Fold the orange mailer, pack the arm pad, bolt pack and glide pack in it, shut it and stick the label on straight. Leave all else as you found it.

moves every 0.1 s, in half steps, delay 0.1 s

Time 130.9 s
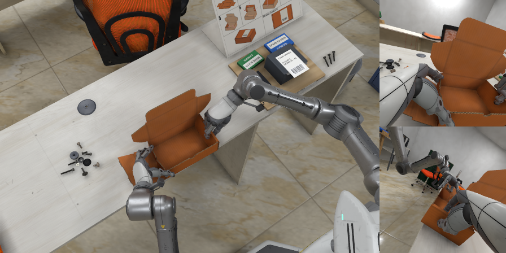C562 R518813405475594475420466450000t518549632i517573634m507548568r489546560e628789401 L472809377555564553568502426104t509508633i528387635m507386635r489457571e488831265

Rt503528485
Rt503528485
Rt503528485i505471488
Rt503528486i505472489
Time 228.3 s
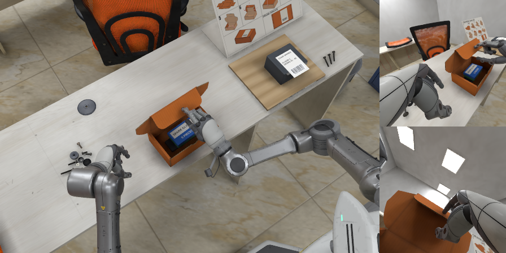C562 R495789409437532570481405526021t515528634i515584635m507547580r489543571e615799393 L447789366542590508518500402031t513482634i516417636m507453580r489456571e448791265

R506494498i502485500
R510484492i501487499
R511468487i501490499
R515456483e498486508
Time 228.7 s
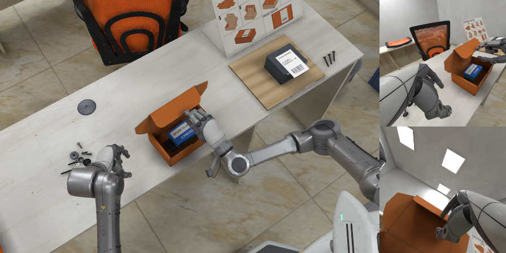C562 R496785407437533570480406527015t515528634i517571635m507547580r489543571e615799394 L447789366542590508518500402031t513482634i516417636m507453580r489456571e448791265

R523458473e500488508
R528466465i500498500
R528478465i500501500
R525486469i499505501
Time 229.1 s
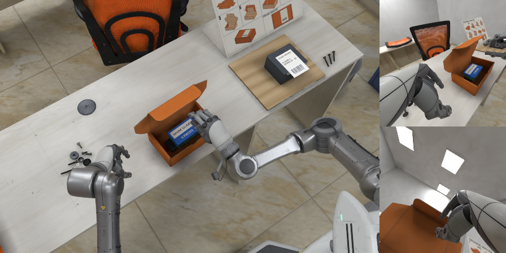C562 R501778400437533570480406527013t515528634i517568635m507547580r489543571e617799395 L447789366542590508518500402031t513482634i516417636m507453580r489456571e448791265

R515494481i499506501
R506498494
hold
hold
R504498498
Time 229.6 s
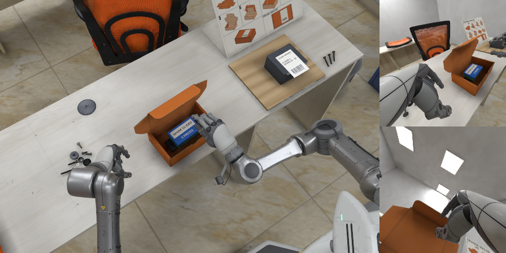C562 R503777398437533570480406527016t515528634i516573636m507547580r489543571e617800394 L447789366542590508518500402031t513482634i516417636m507453580r489456571e448791265

R508498496 B502500501
R512498491 B505501502
R515500489500502500500e504500500 B509501503
R519500487 B511501503
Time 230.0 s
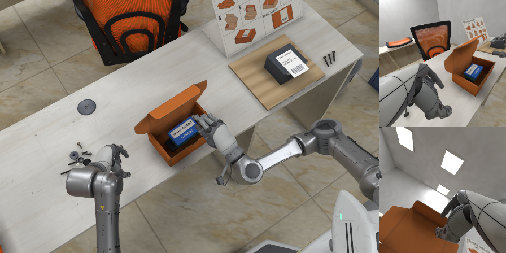C562 R503777397437533570480406527016t515528634i516573636m507547580r489543571e616800395 L445789367542590508519500402031t513482634i516417636m507453580r489456571e447791266

R523498487 B512501503
R523498485500502500500 B511502503
R519496487 B510502503
R512498489 B507501502
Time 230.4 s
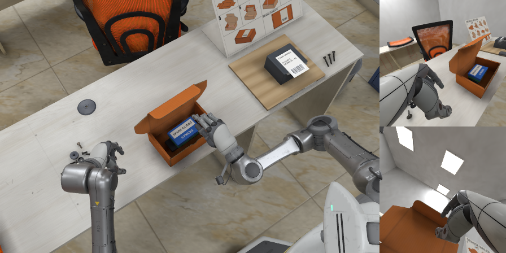C562 R503777398437533570480406527016t515528634i516573636m507547580r489543571e614801399 L441789369542590508520500402031t513482634i516417636m507453580r489456571e444791269

hold
hold
hold
hold
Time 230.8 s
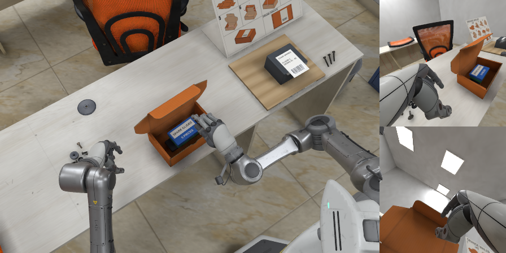C562 R503777398437533570480406527016t515528634i516573636m507547580r489543571e613802399 L441789370542590508520500402031t513482634i516417636m507453580r489456571e443791269

hold
hold
hold
hold
Re501516488
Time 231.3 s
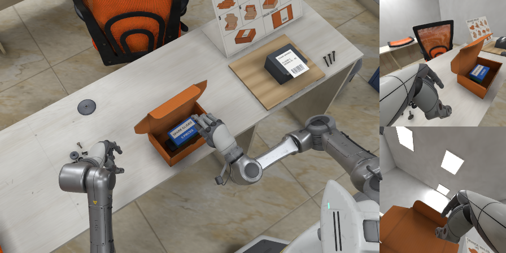C562 R502777398437533570480406527016t515528634i516573636m507547580r489543571e613802399 L441789370542590508520500402031t513482634i516417636m507453580r489456571e443791269

Re506544466
Re508560450
Re507564442
Re505562438
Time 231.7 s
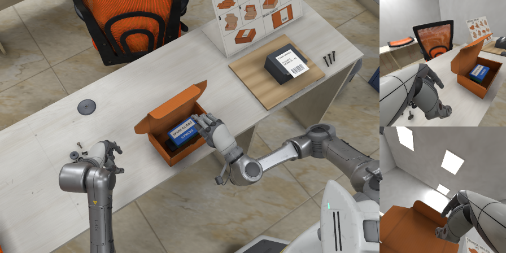C562 R502777398437534570480406527016t515528634i516573636m507547580r489543571e615813389 L441789370542590508520500402031t513482634i516417636m507453580r489456571e443791269

Re502540456
hold
hold
hold
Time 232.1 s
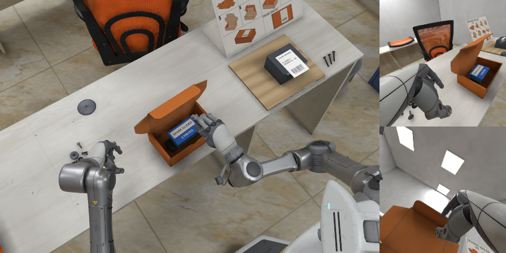C562 R502777398437534570480406527016t515528634i516573636m507547580r489543571e615818384 L441789370542590508520500402031t513482634i516417636m507453580r489456571e443791269

R502500496490492496500t499497500i500503500 L507502512504494492500
R500504490479484489500t499494500i500507500 L511506525507486480500
R495506486469476483500t499491500i500509500 L516510539511478469500
R493508482459470480500i500507500e503476528 L514516551512474461500
